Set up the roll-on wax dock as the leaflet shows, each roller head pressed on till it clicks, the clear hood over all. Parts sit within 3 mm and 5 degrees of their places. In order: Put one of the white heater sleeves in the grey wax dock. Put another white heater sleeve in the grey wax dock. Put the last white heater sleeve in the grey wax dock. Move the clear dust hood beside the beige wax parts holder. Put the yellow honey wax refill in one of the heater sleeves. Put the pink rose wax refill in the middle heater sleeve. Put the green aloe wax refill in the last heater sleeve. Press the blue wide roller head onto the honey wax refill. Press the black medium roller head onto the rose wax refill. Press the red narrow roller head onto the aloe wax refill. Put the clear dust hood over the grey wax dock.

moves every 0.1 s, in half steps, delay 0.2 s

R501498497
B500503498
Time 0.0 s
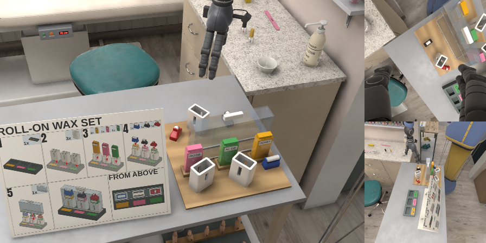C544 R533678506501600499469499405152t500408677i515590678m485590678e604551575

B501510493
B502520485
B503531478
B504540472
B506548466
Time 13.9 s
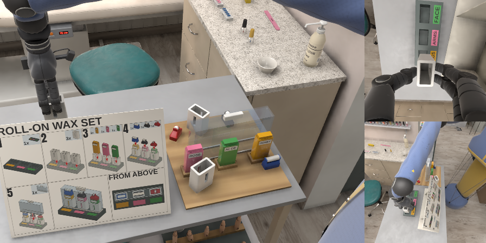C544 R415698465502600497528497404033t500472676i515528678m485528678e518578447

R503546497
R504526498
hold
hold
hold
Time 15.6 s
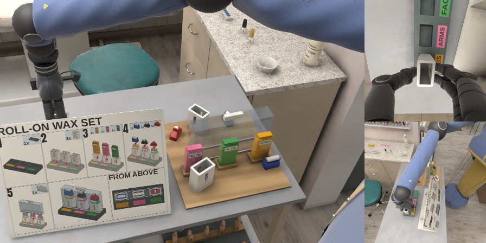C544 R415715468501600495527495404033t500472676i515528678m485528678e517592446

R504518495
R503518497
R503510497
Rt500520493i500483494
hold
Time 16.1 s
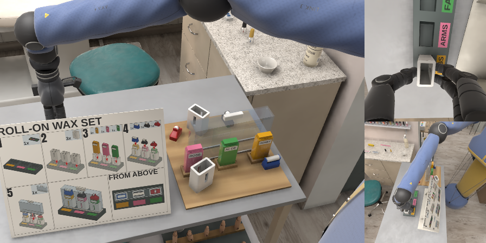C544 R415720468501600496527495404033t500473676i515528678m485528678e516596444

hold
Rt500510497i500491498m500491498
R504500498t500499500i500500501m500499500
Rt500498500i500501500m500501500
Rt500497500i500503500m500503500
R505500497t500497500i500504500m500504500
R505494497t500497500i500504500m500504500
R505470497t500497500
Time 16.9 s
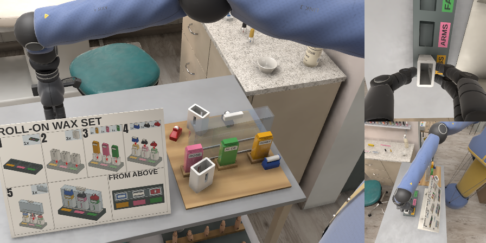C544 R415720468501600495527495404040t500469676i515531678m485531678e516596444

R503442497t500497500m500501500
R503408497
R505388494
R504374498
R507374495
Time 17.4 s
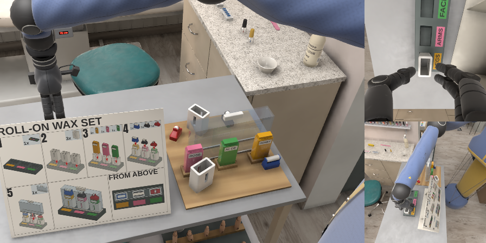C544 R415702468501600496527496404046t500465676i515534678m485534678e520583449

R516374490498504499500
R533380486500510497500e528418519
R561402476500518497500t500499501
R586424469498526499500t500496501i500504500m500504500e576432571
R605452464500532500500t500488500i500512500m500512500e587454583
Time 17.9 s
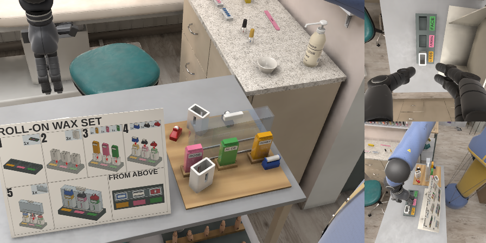C544 R422671465500600497520497402046t500465676i515534678m485534678e530559459

R618476459500534497500t500487500i500513500m500513500e587458573
R622496455498536499500e585466566
R620500453498538499500e582486564
R621504452497538497500e580506564
R619504455498536496500e578506557
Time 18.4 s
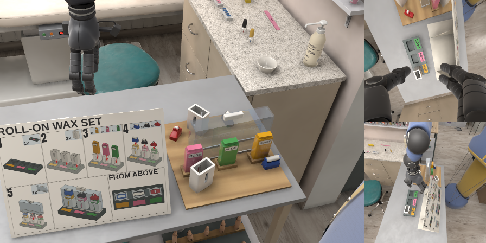C544 R456664453498600498484498401073t500452677i515547678m485547678e556546480

R619504455500536497500e571478538
R620504453500538497500e569478534
R621502452498538496500e571494538
R623504453497538497500e568512538
R620508456500536497500e566514537
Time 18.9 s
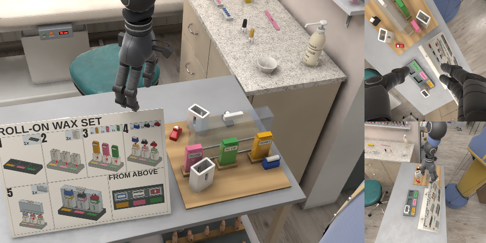C544 R486665442498600499454498411073t500451677i515547678m485547678e577542491

R617512456500536497500e559518533
R605530459498532496500e546528529
R594550462498530496500e533538526
R573572471500522497500e517552523
R550584480498516499500e506560518
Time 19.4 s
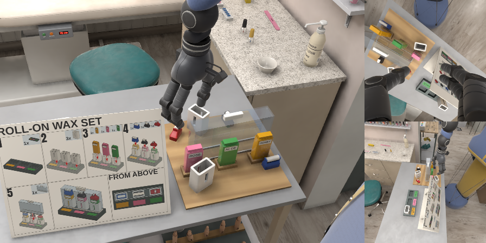C544 R518674431499600499427499431073t500451677i515547678m485547678e590547499

R527590487
R512590492500504500500
R507590495
R504586495
R503572497
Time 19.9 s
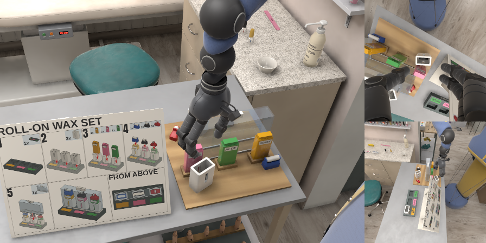C544 R523696429499600499423499436073t500451677i515547678m485547678e588565502

R500556497500500500500e499558507
R501530496e502538504
R500508497e507516504
hold
hold
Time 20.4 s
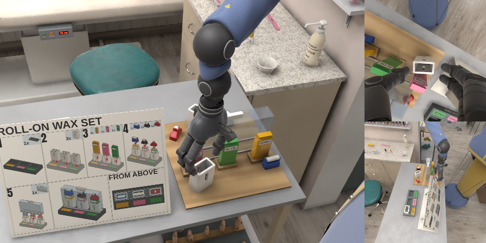C544 R523709429500600499423499436073t500451677i515547678m485547678e586577503

hold
hold
R498498496
R497498495
hold
hold
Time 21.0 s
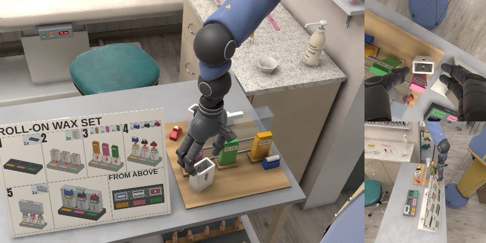C544 R523709429499600499423499436073t500451677i515547678m485547678e586577503

hold
R503518503
R506540508
R505546507
R502540501t500504500i500496500m500496500
R500524497t500507500i500494500m500494500
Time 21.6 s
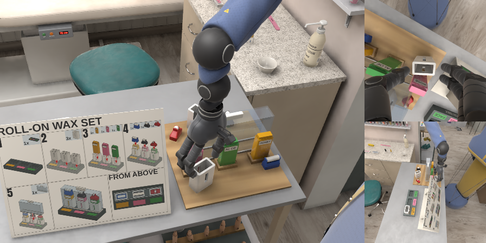C544 R524715430499600498423499436073t500451677i515547678m485547678e587583504

R501508496t500506499i500495499m500496499
Rt500503500i500497500m500497500
Rt500505500i500495500m500495500
Rt500500501
R500494497t500502500i500499500m500499500
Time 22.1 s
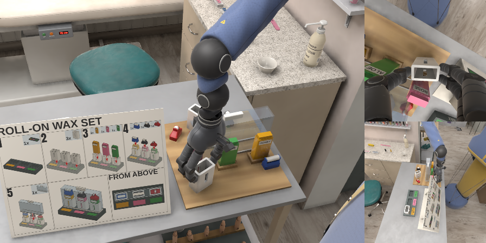C544 R524720430499600499423499436061t500458677i515541678m485541678e586585504

R500472497t500510498i500494499m500494499e503476500
R500444497t500520495i500488497m500488497
R500410494t500523494i500484497m500484497
R501386496i500483497m500484497
R501374496t500523494i500482496m500482496e524412497
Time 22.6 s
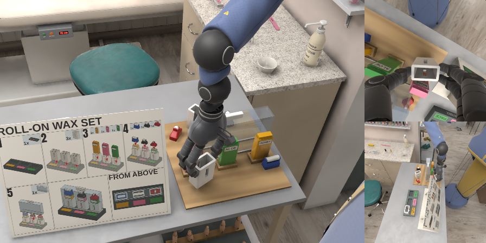C544 R524708430499600499423498436059t500459676i515540678m485540678e588577504

R500372497e527406494
R497370497e531412492
R497372497e535418491
R490372502500502497500e533420489
R482376511500504497500e532422485
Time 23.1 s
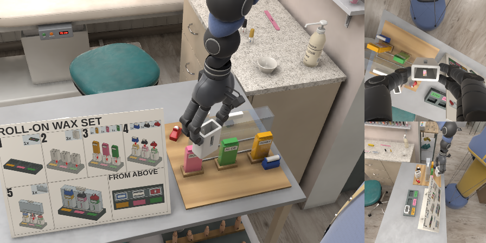C544 R523671430499600499423498436058t500460676i515540678m485540678e595552502

R457390529500508500500e522436484
R432412544500512500500e506446481
R413446557500516497500e481430464
R403476566501518498500e466430457
R397490572502518501500e458466469
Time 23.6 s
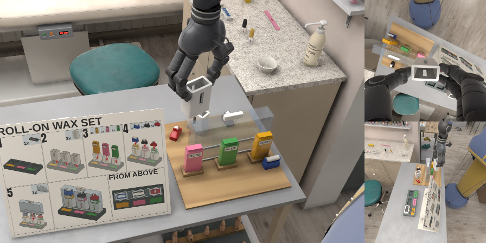C544 R507649442500600499417499444058t500460676i515540678m485540678e597532496

R399500574502518501500e453502483
R403506572502518501500e445520487
R400506572503518503500e441524486
R403510569503518503500e438528483
R408520563502518501500e434534482
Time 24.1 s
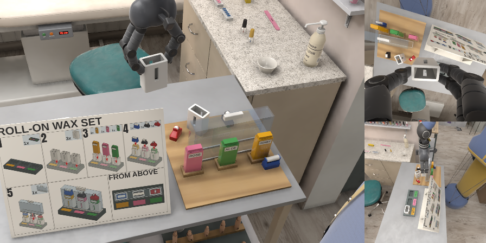C544 R482650461500600499409499458058t500460676i515540678m485540678e582530489

R417536555503514503500e437542485
R430550547503512503500e441552489
R450566536503510503500e450558494
R468574522502506501500
R482576511502504501500e474570509
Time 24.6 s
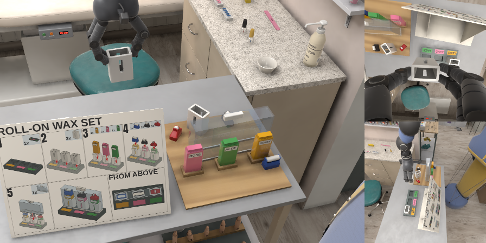C544 R460663477500600499405500470058t500460676i515540678m485540678e566541484

R492574503
R497568500
R498566496
R500564494
R501564496
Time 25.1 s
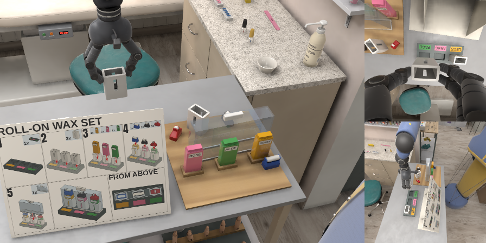C544 R458683479500600499404499471058t500460676i515540678m485540678e561555486

R501564498e487546502
R501564498e489542501
R501562496e487544499
R501558496e487548499
R500556497e490544499
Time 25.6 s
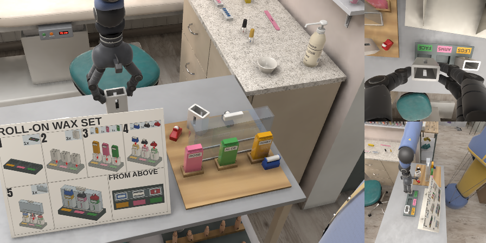C544 R458699479499600499404499471058t500460676i515540678m485540678e558566487

R500546497e491536498
R501526496e490526496
Re494510498
hold
hold
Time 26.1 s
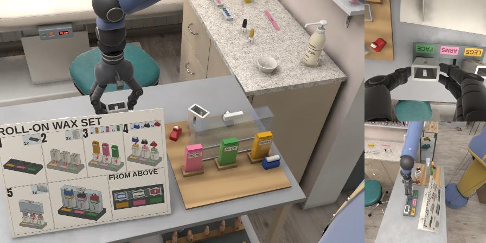C544 R458710479499600499404499471058t500460676i515540678m485540678e556573487

hold
hold
R503506503499500502500
R506516505497502503500
R506520502
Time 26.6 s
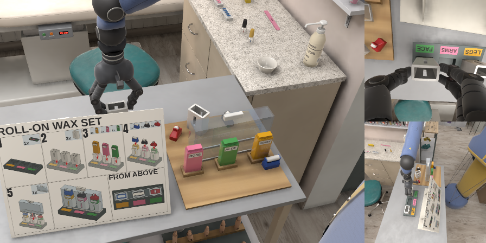C544 R459710479499600499404499471058t500460676i515540678m485540678e557574487

R503518500
R501518498
R500518497
R500518497
R500516497
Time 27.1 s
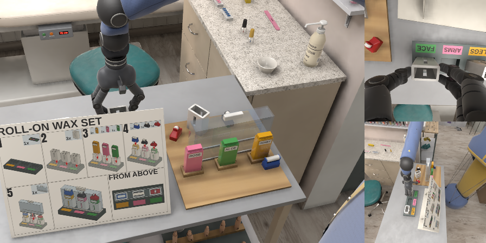C544 R459717480498600498404498472058t500460676i515540678m485540678e557578488

R500510497
hold
hold
Rt500517497i500487498m500487498
Rt500506499i500495499m500495499
Rt500499500i500501500m500501500
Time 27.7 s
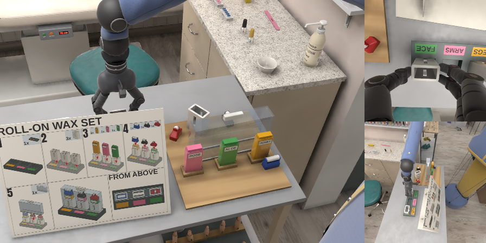C544 R459719480498600498404498472060t500458676i515541678m485541678e557580488

Rt500498500i500502500m500502500
Rt500497500i500503500m500503500
R503494497t500496500i500504500m500504500
R501470496t500495500i500505500m500505500
R507448498500498500500t500504500i500496500m500496500e510468504
R538442502500490500500t500505500m500493500e532456518
R577446506500480500500m500494500e560454534
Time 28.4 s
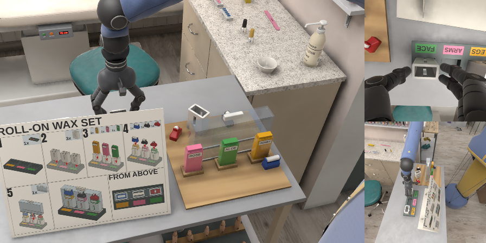C544 R460714480498600498404497472069t500454676i515545678m485545678e558576488

R604460511500472500500t500505500i500496500m500496500e578456541
R620478511501468498500t500503500i500497500m500497500e588464542
R623484511500466497500t500504500i500495500m500495500e591468539
R620484512500466497500t500504500m500496500e593472536
R620486512500466497500t500513497i500490498m500491498e594472532
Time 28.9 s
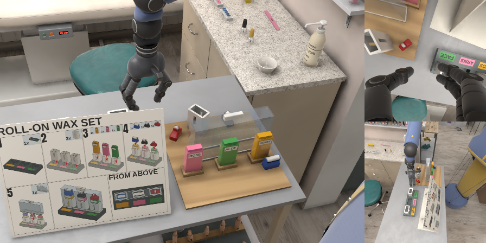C544 R487705483498600498415497448054t500461676i515538678m485537678e582563500

R621484510500466497500t500503500i500498500m500498500e603478531
R616492510500468497500t500498501m500501501e610512535
R603504510500472497500i500503501m500503501e598524530
R566526507500482497500e555532519
R524536500t500499500e515540510
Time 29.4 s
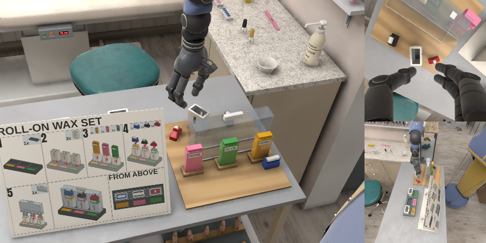C544 R519703486499600498434498425047t500465677i515534678m485534678e610561508

R501526496e502534507
hold
hold
R503496497
hold
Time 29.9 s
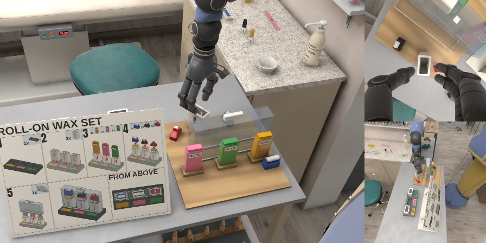C544 R522709487499600498436498423048t500464677i515534678m485535678e612566510

hold
R501522498502502501500
R504546498500502503500
R504552498499502502500
R501540498t500504500i500496500m500496500e499542504
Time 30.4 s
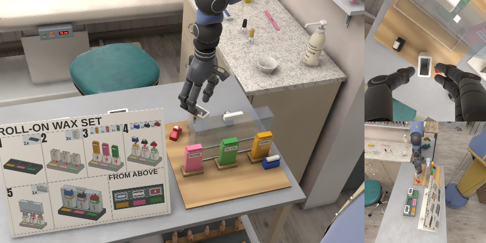C544 R522714487499600498435498424048t500464677i515534678m485535678e612570510

R501524496t500511500i500489500m500489500e500530503
Rt500506499i500496500m500496500e502516501
R501498496t500502500i500498500m500498500
Rt500505498i500497499m500497499
Rt500514496i500490497m500490497
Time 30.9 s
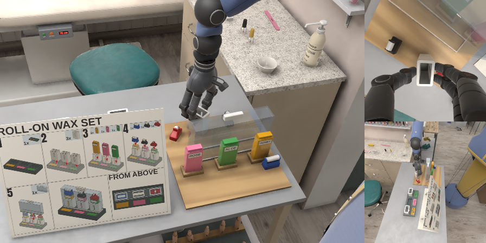C544 R523720487498600498435497424038t500469677i515529678m485530678e612575511

R498492499t500521493i500484495m500484495
R497472497t500521493i500483495m500483495
R494446495500498500500
R478422492500492500500i500483495
R455410488500484500500e469450487
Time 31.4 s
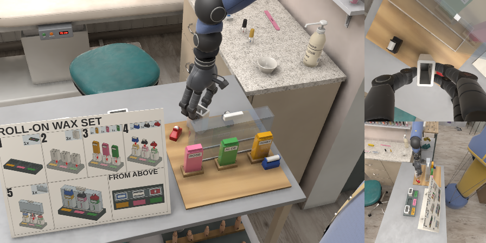C544 R522715487498600498435497424033t500472676i515528678m485528678e613573511

R422420483501476498500e432452478
R396442479501468498500e406466471
R385460477500462500500e397478466
R384468478500462500500e394482461
R385468477500462500500e395486456
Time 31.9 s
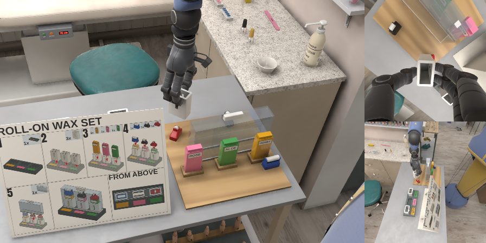C544 R500697483499600498456497410033t500472676i515528678m485528678e595561504

R386468475500462500500e396488452
R385468477502460501500e394490445
R385468477502462501500e397490439
R383472476502462501500e396494434
R388478477502462501500e399500430
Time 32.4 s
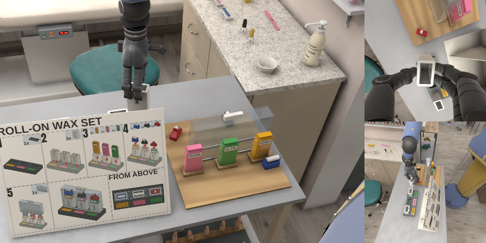C544 R468690478501600497492497400033t500472676i515528678m485528678e566556490

R392496478502464501500e401514427
R406516480502468501500e409530431
R428540485502476501500e425544443
R451560489500484503500e445554460
R471568494500490503500e460560473
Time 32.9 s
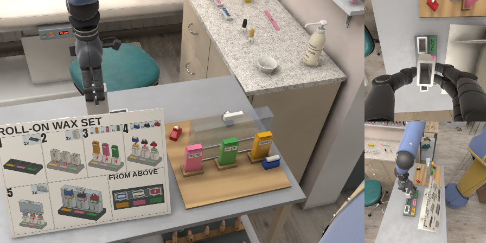C544 R441692473502600497523497403033t500472676i515528678m485528678e541560471

R487566497502494501500e475570489
R497560497e486572498
R503548497e493558502
R503524497
hold
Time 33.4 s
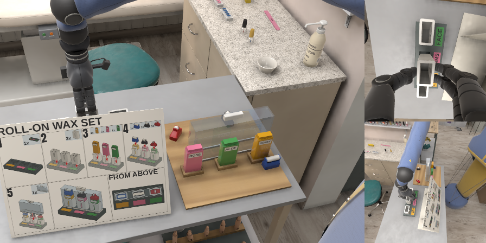C544 R437709473502600497529497404033t500472676i515528678m485528678e535575469

R501498496
hold
hold
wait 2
R503496497
hold
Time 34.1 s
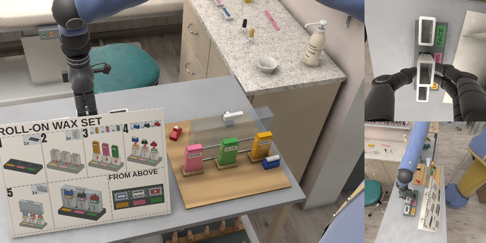C544 R437711473501600497528497404033t500472676i515528678m485528678e536576469

hold
hold
R503508500
R503518503499502502500
R503520503
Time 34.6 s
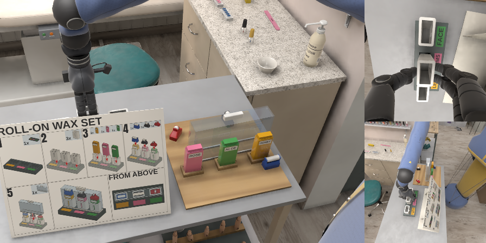C544 R437711473501600497528497404033t500472676i515528678m485528678e536576469

R502514501
R501516496
R500518494
R500520497
R501516498
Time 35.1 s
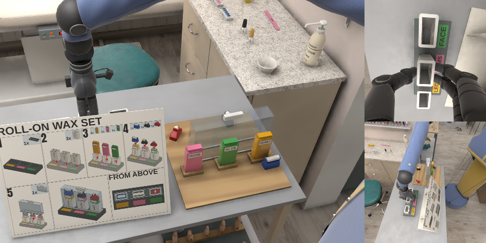C544 R437718474501600497528496404033t500472676i515528678m485528678e536581470

R501508498
hold
hold
hold
Rt500510497i500491498m500492498
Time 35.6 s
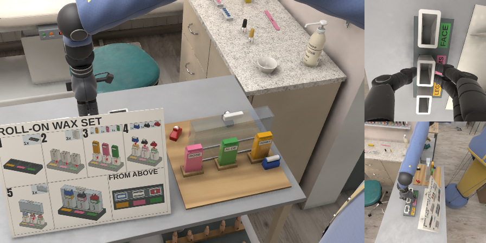C544 R437719474500600497528497404034t500472676i515528678m485529678e535582469

Rt500499500i500499500m500499500
Rt500498500i500501500m500501500
Rt500497500i500503500m500503500
Rt500497500i500504500m500504500
R501492496t500497500i500504500m500504500
R501468496
R508442497t500504500i500496500m500496500
R541432493t500507500i500492500m500492500
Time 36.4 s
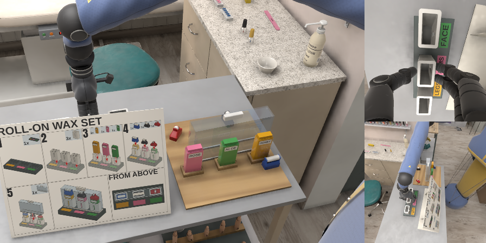C544 R437719474500600497528497404043t500468676i515533678m485533678e536581470

R580436490t500505499i500496499m500496499
R610448489500498500500t500502500i500498500m500498500e584442565
R624460488498498499500t500504500i500496500m500496500
R628468487t500503501i500496501m500496501
R628468487498498496500t500504500i500496500m500496500
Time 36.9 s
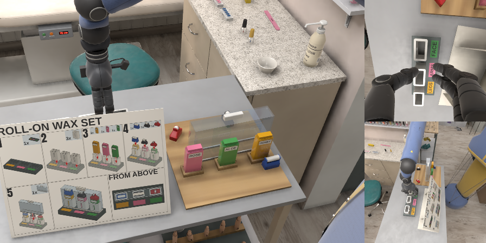C544 R459703472499600498528498404032t500473676i515528678m485528678e556565485

R628468487t500501500i500499500m500499500e596466549
R629468485t500509497i500493498m500493498e597468544
R629468485497498497500t500501500i500497500m500497500e604472542
R628468487t500505499i500495499m500495499
R630468488498498496500t500497502i500502501m500502501
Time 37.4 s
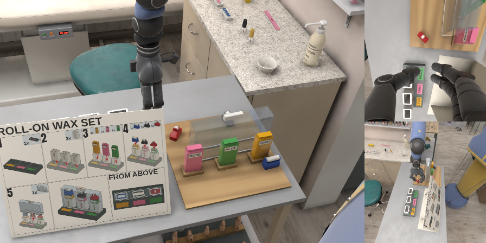C544 R490695468500600497529497404020t500480675i515522677m485522677e584555499

R627468488t500497501i500501500m500501500e602478526
R628470487i500501501m500501501e608480522
R627470486498498496500e612484521
R625474487e610490516
R614486488e603496513
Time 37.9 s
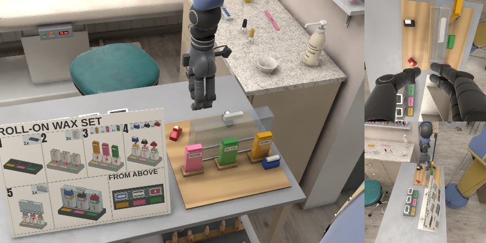C544 R525687465500600497531497405022t500477676i515521678m485522678e615548506

R572512491e562516511
R529536494e518544513
R505530497e504540511
hold
hold
